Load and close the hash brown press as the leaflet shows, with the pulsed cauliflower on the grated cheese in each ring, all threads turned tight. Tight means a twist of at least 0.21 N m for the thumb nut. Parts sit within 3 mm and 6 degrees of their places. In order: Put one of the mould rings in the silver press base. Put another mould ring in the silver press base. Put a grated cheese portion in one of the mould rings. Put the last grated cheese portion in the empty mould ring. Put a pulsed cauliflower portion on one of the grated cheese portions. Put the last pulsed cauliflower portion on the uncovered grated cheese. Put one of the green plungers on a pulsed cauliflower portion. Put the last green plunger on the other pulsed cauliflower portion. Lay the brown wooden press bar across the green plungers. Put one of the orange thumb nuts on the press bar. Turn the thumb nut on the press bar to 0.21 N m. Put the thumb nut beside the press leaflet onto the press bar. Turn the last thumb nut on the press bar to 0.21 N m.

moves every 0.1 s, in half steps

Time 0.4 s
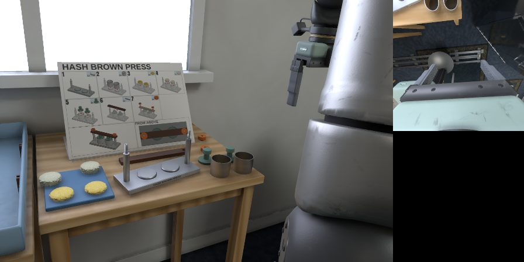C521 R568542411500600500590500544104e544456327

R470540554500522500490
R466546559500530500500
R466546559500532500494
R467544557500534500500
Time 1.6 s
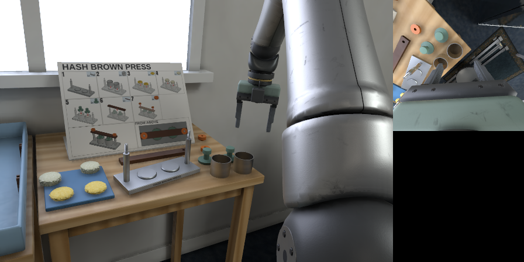C521 R546573447500600499597500476076e538477363

R489540522
R495524509
hold
hold
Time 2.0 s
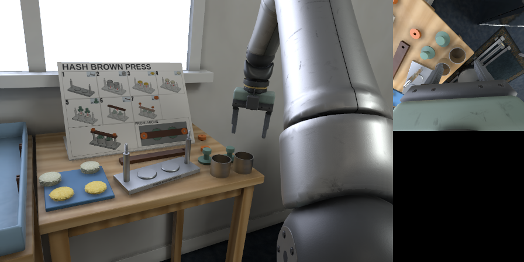C521 R545577449500600500597500474076e537481367

hold
R500502500
R498510499500504500500
R498520501500508500500
R498522501499516502500
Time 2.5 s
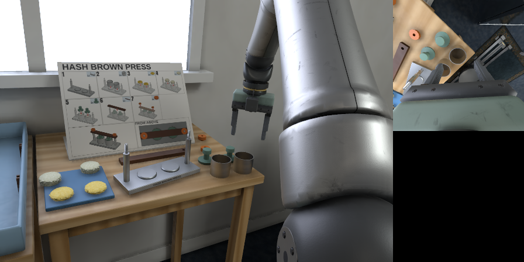C521 R544580449500600500596500472076e536482367

R498520501499522502500
R500518500500524500500
R500518500500522500500
R500520500500514500500
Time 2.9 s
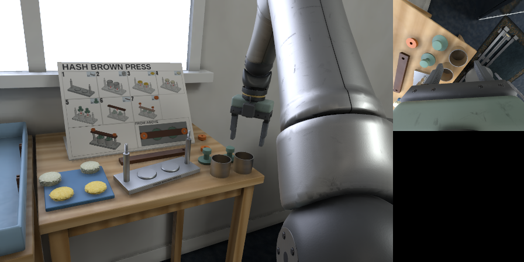C521 R544584449500600500590500456076e535484369

R500522500
R500514500
hold
R500500500
hold
R500502500
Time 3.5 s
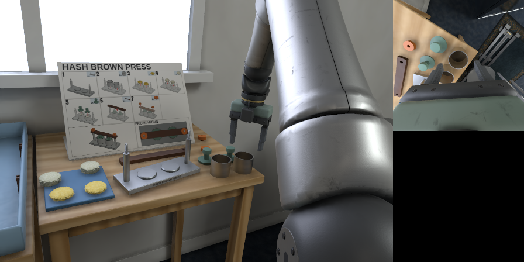C521 R544587449500600500589500454076e535485370

R500516500
R500530500
R500544500
R500552500
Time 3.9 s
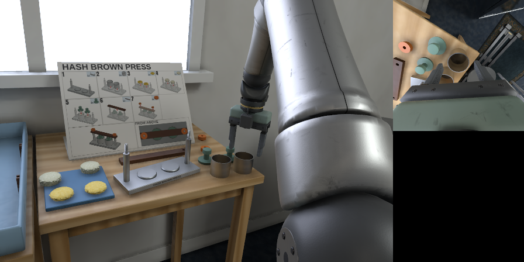C521 R544593449500600500589500454076e535487372

R500544500
R500528500
R500514500
hold
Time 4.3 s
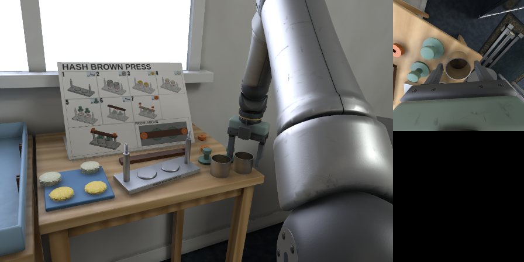C521 R544600449500600500589500454076e535491375

hold
R500500500500500500460
R500500500500500500460
R500500500500500500460
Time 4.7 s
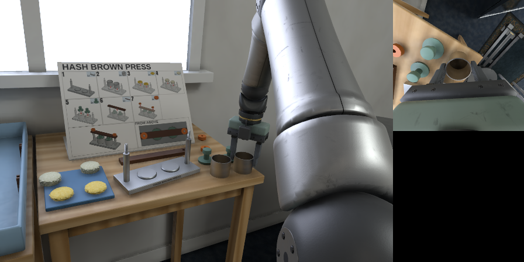C521 R544600449500600500589500454058e535491375

R500498500500500500490
R500498500500500500490
R500500500500500500490
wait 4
R500476500
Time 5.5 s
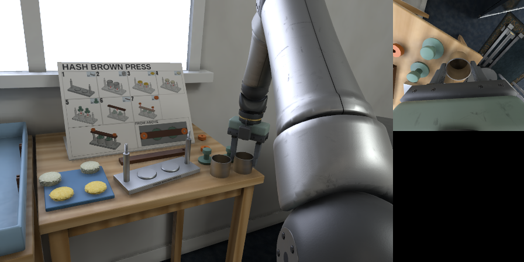C521 R544600449500600500589500454058e535491375

R500454500
R500442500
R499444496
R499454483
